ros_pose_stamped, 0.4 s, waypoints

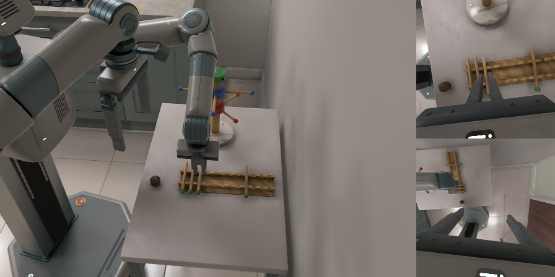R 499 -157 482, 0 0 -100, 0 -100 0, 128. L 563 109 62, -6 24 -97, 98 22 -1, 16. Base. Camera 861 -749 1082, -22 69 -69, 95 30 0
right_pose: {position: {x: 0.4987, y: -0.1571, z: 0.4822}, orientation: {x: -1.000, y: 0.000, z: 0.001, w: 0.000}}
right_gripper: {position: 0.1280}
left_pose: {position: {x: 0.5627, y: 0.1091, z: 0.0624}, orientation: {x: -0.620, y: -0.774, z: -0.076, w: 0.101}}
left_gripper: {position: 0.0162}
base: {forward: 0.0000, left: 0.0000, turn_left: 0.000}

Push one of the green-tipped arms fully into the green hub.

right_pose: {position: {x: 0.4984, y: -0.1569, z: 0.4823}, orientation: {x: -1.000, y: 0.000, z: 0.001, w: 0.000}}
left_pose: {position: {x: 0.5626, y: 0.1085, z: 0.0271}, orientation: {x: -0.621, y: -0.775, z: -0.076, w: 0.093}}
base: {forward: -0.0001, left: 0.0001, turn_left: 0.000}
